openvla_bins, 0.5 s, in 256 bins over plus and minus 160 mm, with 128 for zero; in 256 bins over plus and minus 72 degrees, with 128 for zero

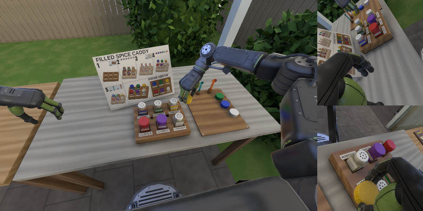R 149 -40 616, 0 65 76, -77 49 -42, 42, tips 15 17 124, 24 74 126, 6 76 125, -10 42 56, -22 42 51. L -400 45 431, 0 65 76, -94 27 -23, 61, tips 15 -9 125, 24 -85 126, 6 -85 125, -10 -40 66, -21 -39 60. Base. Head -11 50. Camera 571, 0 -64 -77

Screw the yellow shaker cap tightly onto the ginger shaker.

75 118 123 129 103 98 73 128 128 128 128 128 128 128 128 128 128 128 128 128 128 128 127 128 128 128 128 128 162 128 128 128 128 128 128 128 128 128 128 128 128 128 128 128 128 128 128 128 128
